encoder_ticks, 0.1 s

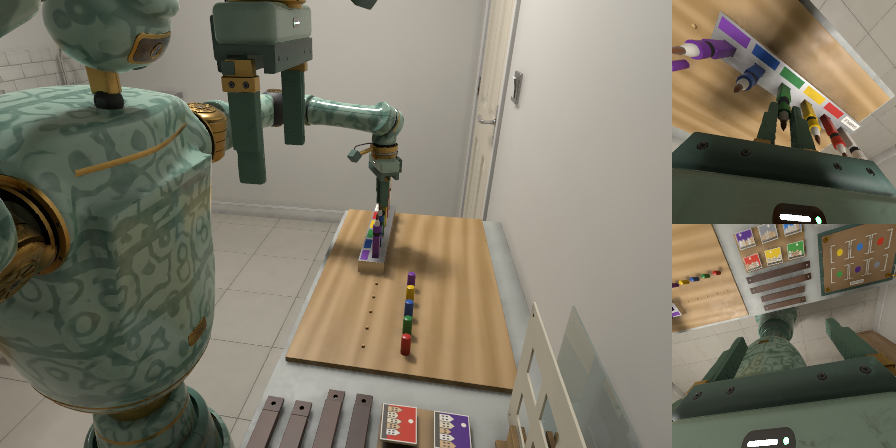R joints 149 36 -96 98 -97 136 -165, 378 -164 477, 0 0 -100, 0 -100 0, 110. L joints 87 86 -82 96 122 -104 67, 417 525 146, 1 -1 -100, -40 92 -1, 18. Torso joints 300. Base. Camera 512 -542 590, -18 88 -43, 98 20 -1
3741,2459,952,3162,944,3598,172,110,3042,3024,1113,3144,3431,867,2808,18,300,0,0,2048

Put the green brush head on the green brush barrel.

3741,2459,952,3161,944,3598,171,110,3031,3020,1108,3142,3418,886,2800,13,300,0,0,2048
